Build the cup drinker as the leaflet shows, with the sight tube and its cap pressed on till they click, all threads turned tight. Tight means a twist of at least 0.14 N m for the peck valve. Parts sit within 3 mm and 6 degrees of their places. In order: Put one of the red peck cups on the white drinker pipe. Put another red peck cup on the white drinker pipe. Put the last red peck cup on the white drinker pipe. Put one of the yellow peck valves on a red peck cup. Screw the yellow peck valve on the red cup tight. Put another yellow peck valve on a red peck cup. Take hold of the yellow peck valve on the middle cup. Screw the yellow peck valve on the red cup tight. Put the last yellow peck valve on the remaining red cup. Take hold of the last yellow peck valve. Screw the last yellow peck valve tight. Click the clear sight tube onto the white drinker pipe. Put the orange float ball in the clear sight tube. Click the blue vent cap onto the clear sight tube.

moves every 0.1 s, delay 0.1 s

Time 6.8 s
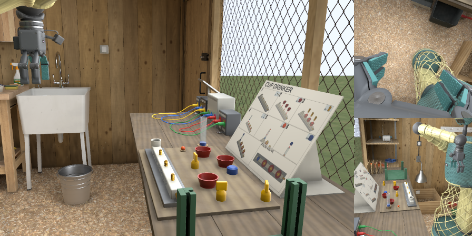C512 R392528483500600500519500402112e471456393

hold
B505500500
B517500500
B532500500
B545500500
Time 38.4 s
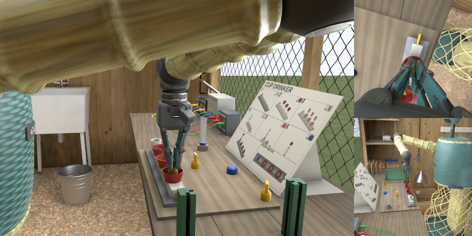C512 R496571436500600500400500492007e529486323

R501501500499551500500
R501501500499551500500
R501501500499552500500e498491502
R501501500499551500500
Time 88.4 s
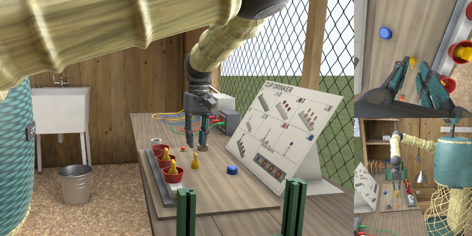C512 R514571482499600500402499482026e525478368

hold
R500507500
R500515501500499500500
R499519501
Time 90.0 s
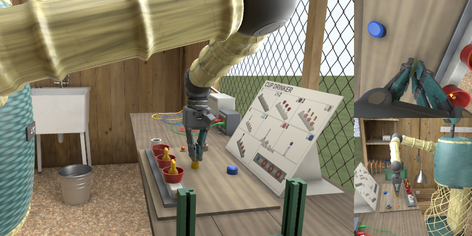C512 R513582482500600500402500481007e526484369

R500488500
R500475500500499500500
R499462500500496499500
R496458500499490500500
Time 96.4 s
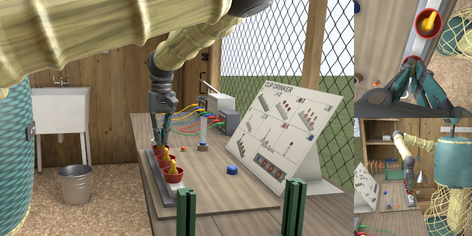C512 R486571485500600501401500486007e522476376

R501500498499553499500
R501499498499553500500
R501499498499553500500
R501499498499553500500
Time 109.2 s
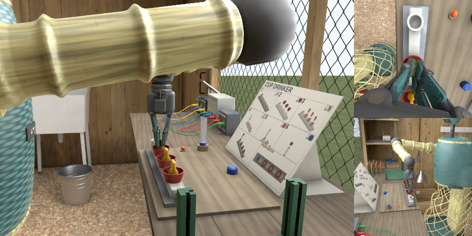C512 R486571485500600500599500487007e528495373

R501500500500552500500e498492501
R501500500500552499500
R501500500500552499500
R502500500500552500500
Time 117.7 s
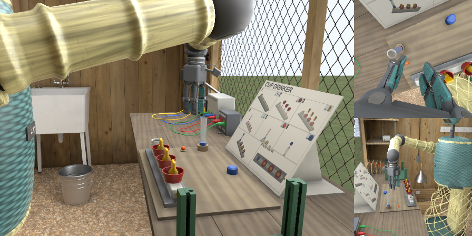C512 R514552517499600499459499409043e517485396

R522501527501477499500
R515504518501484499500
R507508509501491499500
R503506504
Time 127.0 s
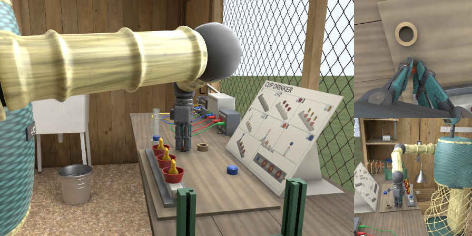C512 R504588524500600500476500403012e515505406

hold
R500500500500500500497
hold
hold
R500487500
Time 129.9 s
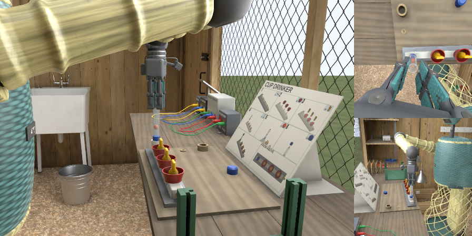C512 R481547509500600500488500401025e516479394

hold
hold
hold
hold
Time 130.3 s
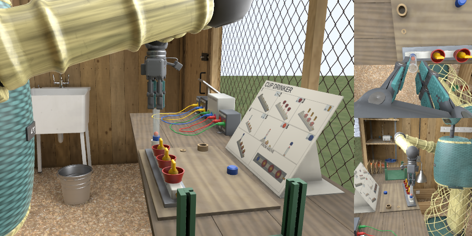C512 R481547509500600500488500401025e516479394

R504494498
R511489494500500500522
R524491486
R536497479
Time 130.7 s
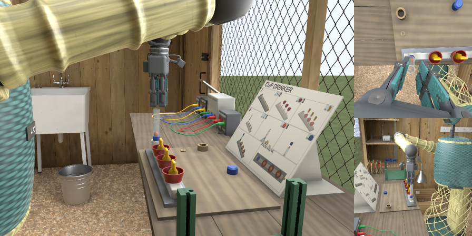C512 R484545507500600500488500401033e517478392

R544500475
R546501473
R547500473
R546500473
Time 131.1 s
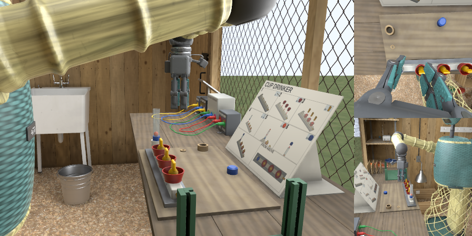C512 R503544496500600500488500401047e523479378

R547500473
R547501473
R547500473
R546502474
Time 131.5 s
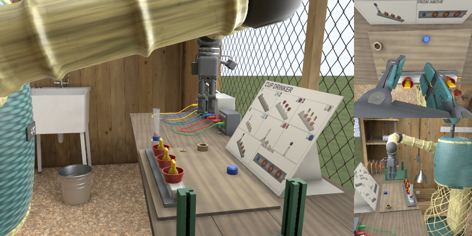C512 R523545483500600500488500401047e527481364

R541511477
R534523481
R520538489
R508548495
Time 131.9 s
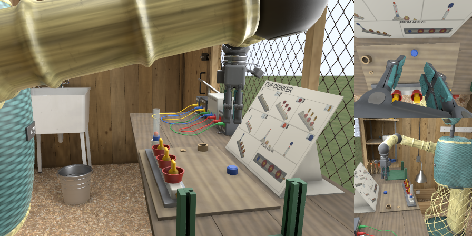C512 R540552473500600500488500401047e530486353

R501552499
R499548501
R499537500
R500524500
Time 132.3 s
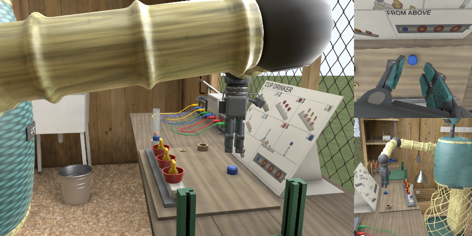C512 R541573472500600500488500401047e532496353

R499511500
hold
hold
hold
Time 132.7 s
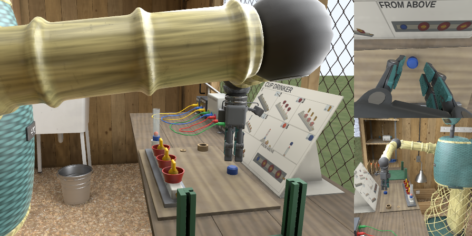C512 R541577472500600500488500401047e532499353

R500507501
R500515501
R500520501
R501520500
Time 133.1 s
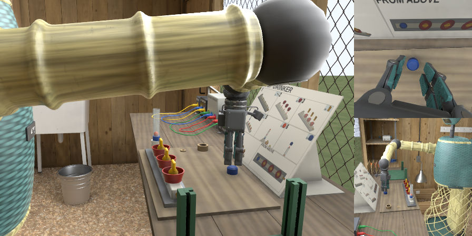C512 R541582473500600500488500401047e532501354

R500517500
R500512500
R500507500
hold
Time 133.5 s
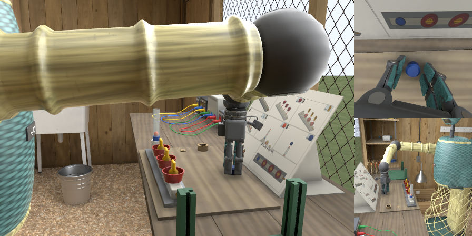C512 R541588473500600500488500401047e533505355

hold
R499499500500500500460
R499499500500500500460
R500500500500500500460
hold
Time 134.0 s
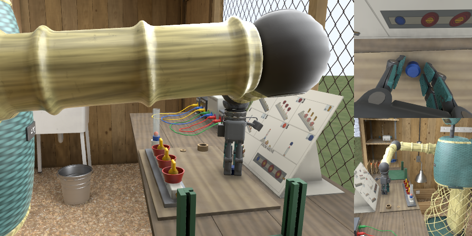C512 R541588473500600500488500401047e533505355

hold
hold
R499500500500500500467
hold
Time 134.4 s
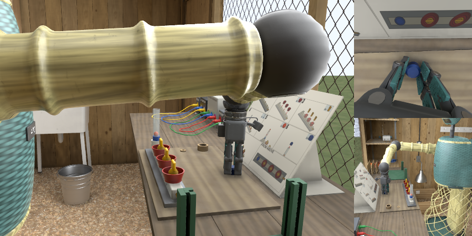C512 R541589473500600500488500401030e533505355

R500500500
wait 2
R500489500
R500476500e500492496
R500461500e499484496
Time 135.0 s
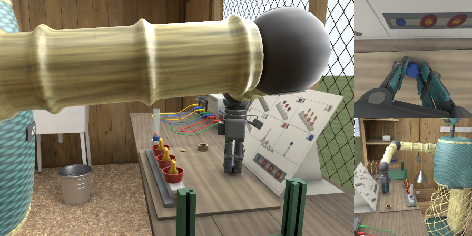C512 R541585472500600500488500401030e533504355

R500452500
R500446501
R499445501
R498446502
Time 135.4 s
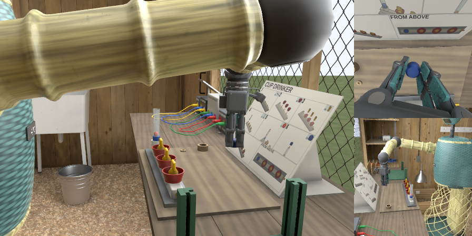C512 R541564472501600500488500401030e532495353

R496448503
R485457509
R472469516
R461484523
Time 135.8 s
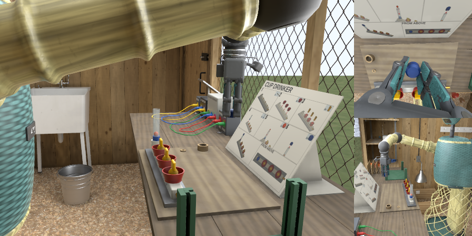C512 R536544475500600500488500401030e529483354

R455494527
R453500528
R453500527
R453500527
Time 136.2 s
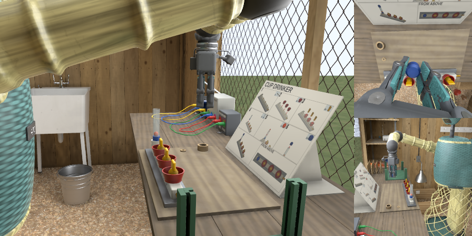C512 R517541487501600500488500401030e526478365

R452499528
R453500528
R453500527
R456500525e486500532
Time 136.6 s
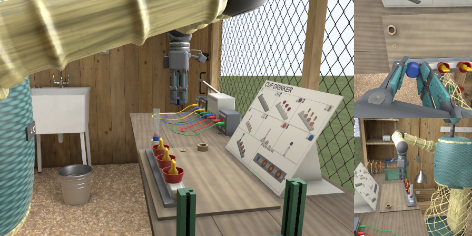C512 R497541500501600500488500401030e521476380

R462500522e487502529
R474504515
R487507508
R495506502
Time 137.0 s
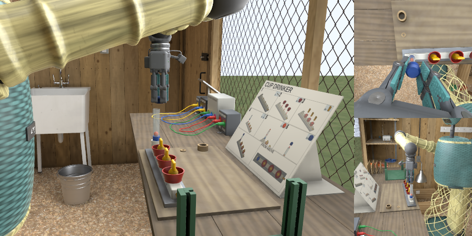C512 R483542509501600500488500401030e516476392

hold
hold
hold
R497506500
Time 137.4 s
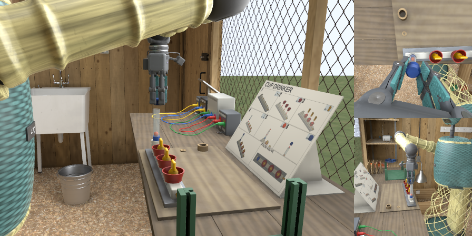C512 R482543509500600500488500401030e516477393

R494512500
R495514500
R498513500
R500511500
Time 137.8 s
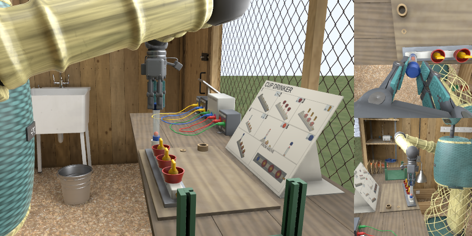C512 R481548509500600500488500401030e516478394

R500509500
R500508500
R500511500
hold
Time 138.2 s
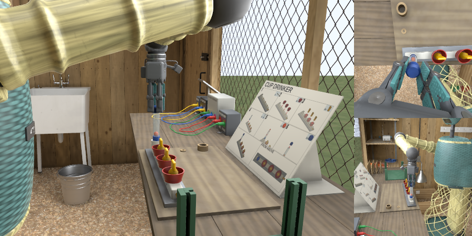C512 R481550509500600501488501401030e516480394

hold
hold
R500505500
R500501500499500500516
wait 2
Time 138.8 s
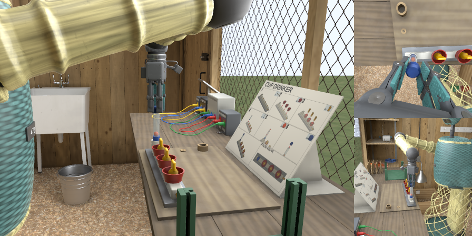C512 R481550509500600500488500401030e516480395

hold
R500497500
R500490500
R499482500
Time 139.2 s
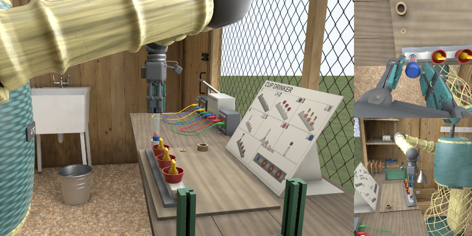C512 R481550509500600500488500401046e516480395

R496471499
R492463498500500500540
R486462496500500500540
R482467496500500500540
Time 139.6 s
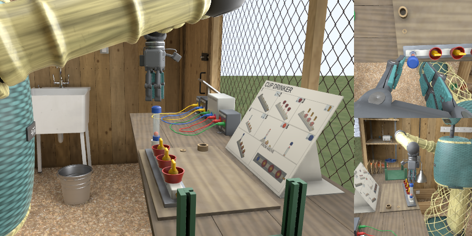C512 R479538509500600500488500401046e514474394

R484476496500500500540
R489485497500500501540
R495494499500500501540
R499499500500500500540
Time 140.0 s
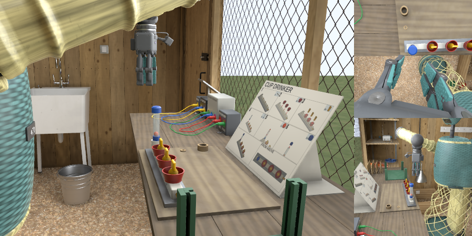C512 R472527507500600500488500401060e512467393

R500500500500500500528
hold
hold
hold
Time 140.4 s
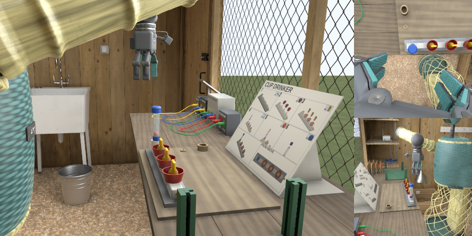C512 R472527507500600500488500401112e512467393

hold
hold
hold
hold
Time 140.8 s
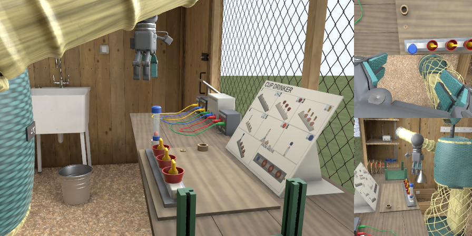C512 R472527507500600500488500401112e512467393

hold
hold
hold
hold
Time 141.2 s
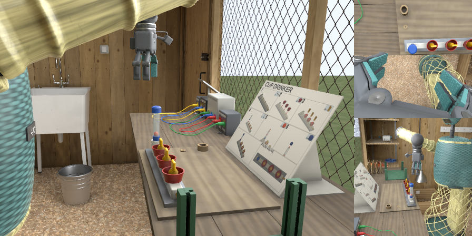C512 R472527507500600500488500401112e512467393

done
